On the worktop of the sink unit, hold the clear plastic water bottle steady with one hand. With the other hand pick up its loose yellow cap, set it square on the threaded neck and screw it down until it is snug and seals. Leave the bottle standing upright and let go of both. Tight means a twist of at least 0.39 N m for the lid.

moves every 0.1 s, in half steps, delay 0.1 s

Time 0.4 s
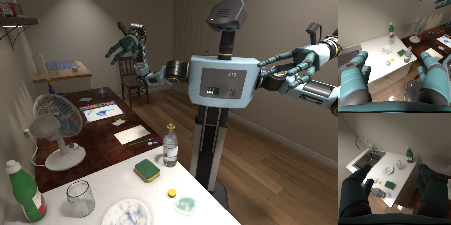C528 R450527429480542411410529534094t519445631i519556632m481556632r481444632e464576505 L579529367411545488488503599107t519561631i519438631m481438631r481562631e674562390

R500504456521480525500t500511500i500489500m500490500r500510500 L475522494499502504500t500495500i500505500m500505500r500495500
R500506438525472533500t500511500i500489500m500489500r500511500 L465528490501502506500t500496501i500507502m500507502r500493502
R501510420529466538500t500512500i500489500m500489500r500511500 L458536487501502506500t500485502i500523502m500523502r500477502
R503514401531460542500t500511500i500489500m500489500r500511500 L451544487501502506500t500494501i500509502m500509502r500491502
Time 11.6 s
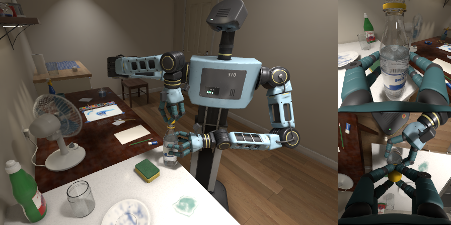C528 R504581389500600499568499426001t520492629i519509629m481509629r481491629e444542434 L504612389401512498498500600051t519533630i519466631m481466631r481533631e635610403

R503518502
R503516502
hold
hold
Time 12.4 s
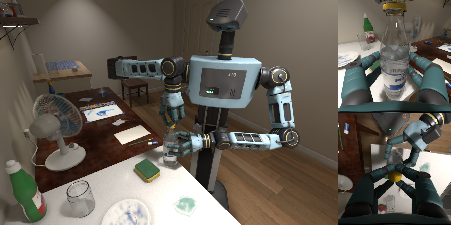C528 R504584389500600500566500425000t520493629i519508629m481509629r481491629e444543435 L504612389401512498498501600051t519533630i519466631m481466631r481533631e635610403

R503502502500616500500t499507497i500487494m500486494r500515494
R503502502500630500500m500487494
R503502500500636500500r500514493
R503502500500638500500i500487494
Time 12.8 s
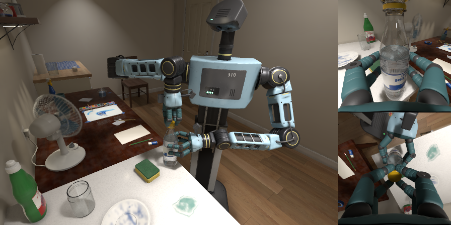C528 R504584389500600500516500401000t520493629i519509629m481509629r481491630e444542435 L504612389401512498498500600051t519533630i519466631m481466631r481533631e635610402

R502502501500638500500e500490503
R502502501500638500500
R502502501500638500500
R502502501500638500500
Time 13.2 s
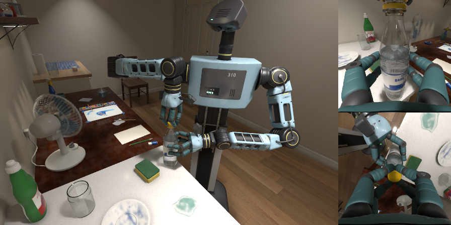C528 R504585389500600500445500416000t520493629i519509629m481509629r481491630e444541435 L504612389401512498498500600051t519533630i519466631m481466631r481533631e635610402

R502502501500638500500
R502502501499640502500
R503502502499640502500e502490501
R503502502499640502500
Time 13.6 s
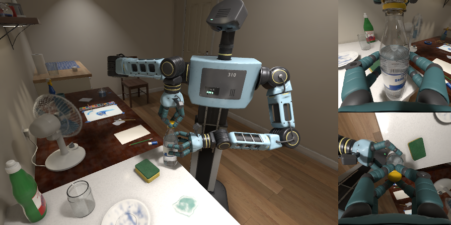C528 R504585389500600500403500475000t520493629i519509629m481509629r481491630e444541435 L504612389401512498498500600051t519533630i519466631m481466631r481533631e635610402

R503500502500638500500
R502500501500638500500
R502500501500638500500
R502500501500638500500e502490501
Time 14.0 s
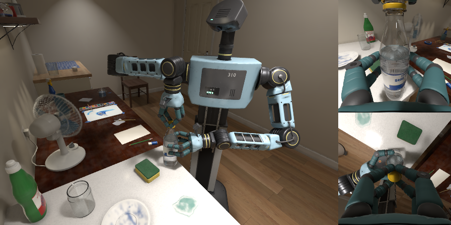C528 R504585389500600500412500548000t520493629i519509629m481509629r481491630e444539436 L504612389401512498498500600051t519533630i519466631m481466631r481533631e635610402

R503500502500636500500
R503500502500624500500
R503498502500608500500
R503498502500574500500
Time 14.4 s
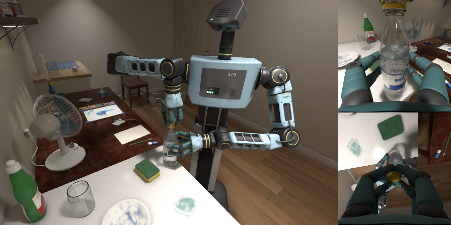C528 R504585389500600500467500594000t520493629i519509629m481509629r481491630e444538436 L504612389401512498498500600051t519533630i519466631m481466631r481533631e635609402

hold
hold
hold
hold
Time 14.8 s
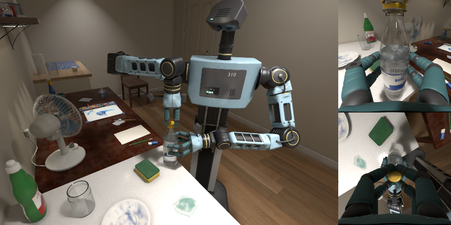C528 R504585389500600500498500600000t520493629i519509629m481509629r481491630e444538436 L504612389401512498498500600051t519533630i519466631m481466631r481533631e635609402

hold
Rt499508496i500486493m500485493r500515493
Rt499509496i500484492m500484492r500517492
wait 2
Rt498495503i500499500m500499501r500502500
Rt496492505
Rt495490505i500498500
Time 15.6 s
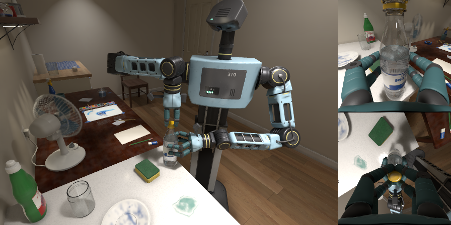C528 R504585389500600500499500600002t519491631i519510630m481510630r481490631e444538436 L504612389401512498498500600051t519533630i519466631m481466631r481533631e635609402

Rt495493504m500497500r500505499
Rt497498501i500496499r499506498
Rt501506497r499506498 Lt500489499i500520495
hold
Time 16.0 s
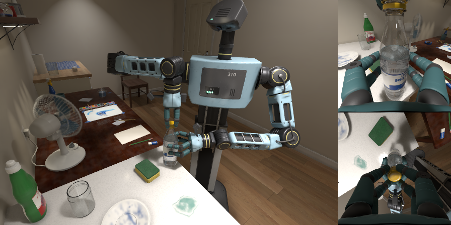C528 R504585389500600500499500600010t515483635i519510631m481510631r481489631e444538436 L504612389401512498498500600051t519533630i519466631m481466631r481533631e635609403

hold
hold
hold
R502500501502524501500
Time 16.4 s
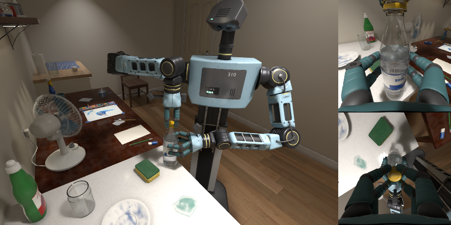C528 R504585389500600500499500600008t517486633i519510631m481510631r481490631e444538436 L504612389401512498498500600051t519533631i519466631m481466631r481533631e635609402

R502500501502548501500
R503502502500566500500
R503500502499572502500
R503500502499570502500e502492501
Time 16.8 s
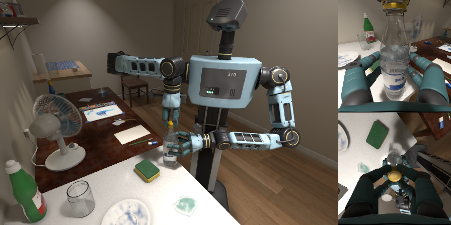C528 R504585389500600500522499597008t517486633i519510631m481510631r481490631e444538436 L504612389401512498498500600051t519533631i519466631m481466631r481533631e635609402

R503500502500566500500
R503500502500560500500
R502502501500558500500
R502502501500556500500t503508497i500497499
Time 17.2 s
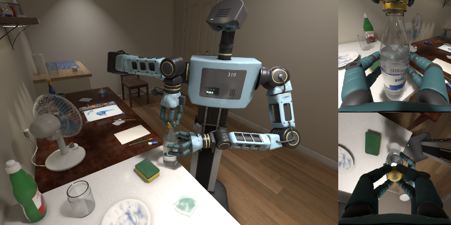C528 R504585389500600500555500584007t517486633i519510631m481512632r481490631e445537436 L504612389401512498498500600051t519533631i519466631m481466631r481533631e635609402

R503500500500556500500t504511494m500496499 L502498501500498500500
R504500501500556500500t505513493i500499500m500496500
R504500501500558500500t502512494r500502500
R503500502500558500500t500507497i499501500r500501499
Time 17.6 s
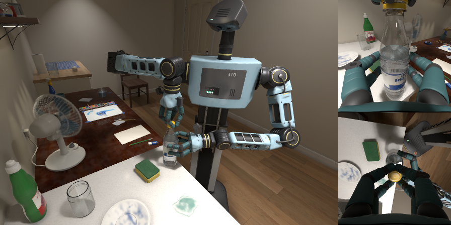C528 R504585389501600500577499564000t522495628i519508630m481512633r481492630e445537437 L504612389401512498498500600051t519533631i519466631m481466631r481533631e635609402

R503500502500556500500t496499502i499503501r501500500
R502500501499540502500t495487506
Rt493480508i500504502m500497500
Rt492476506i500505502
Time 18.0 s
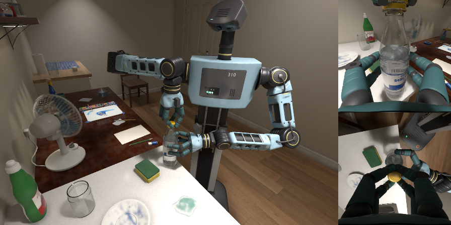C528 R504585389501600500591500541000t519494630i519506629m481512633r481493630e445537437 L504612390401512498498500600051t519533631i519466631m481466631r481533631e635609402

R503500502500506500500t492477504i500507502m500498500
Rt496492501i500505502r500499500
Rt504510498m500498500
Rt504511498i500503501
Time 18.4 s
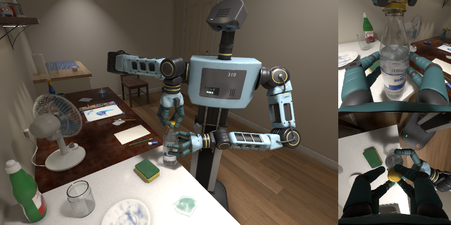C528 R504585389500600500592500540017t512473635i519507630m481512634r481493630e445537437 L504612390401512499499500600051t519533631i519466631m481466631r481533631e635609402

Rt501501500i500501500m500499500r500499500
Rt497490501m500501500
Rt497487501i500504500m500504499r500497500
Rt498489499i500507500m500506499r500494500
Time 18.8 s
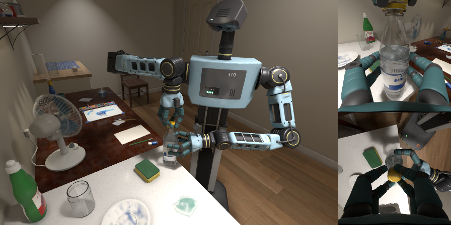C528 R504585389501600500592500539015t514475635i519506629m481512634r481493630e445537437 L504612390401512499499500600051t519533631i519466631m481466631r481533631e635609402

R502498501t502491498i500521501m500519497r500480501
Rt504500498i500525502m500514498r500476502
Rt504505498i500527502m500509498r500474501
R503498502t504507498i500512501m500501499r500488500
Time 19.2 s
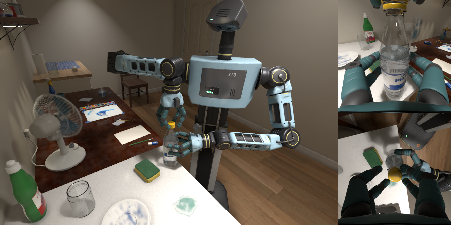C528 R504585389501600500592500539040t515467633i519524630m481527632r481477631e444537437 L504612389401512498498500600051t519533631i519466631m481466631r481533631e635609402

Ri500500501r500499500
Ri500495501r500505501
Rt500501500
Rt500501500i500497500m500499500
